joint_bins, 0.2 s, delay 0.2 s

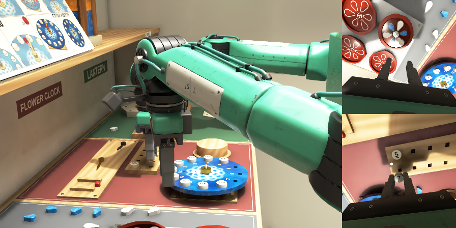R joints 94 12 -93 83 -86 88 -109, 608 33 51, 0 0 -100, 0 -100 0, 21. L joints 100 66 -86 113 99 -101 -116, 508 351 137, 0 0 -100, 28 -96 0, 36. Torso joints 483. Base. Camera 381 1021 435, 17 -95 -26, -99 -16 -3

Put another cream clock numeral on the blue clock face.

133 123 130 144 133 129 149 0 127 128 128 128 127 129 128 84 130 128 128 128
